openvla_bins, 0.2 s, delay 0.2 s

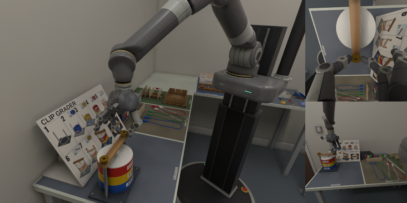R -113 114 704, -5 91 41, -94 -18 29, 23, tips 0 -24 175, 30 106 171, 0 23 177, -30 106 171. Base. Camera 601, 5 -91 -42

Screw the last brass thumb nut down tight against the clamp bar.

128 128 128 128 129 129 14 128 128 128 128 127 128 128 128 128 128 128 128 128 128 128
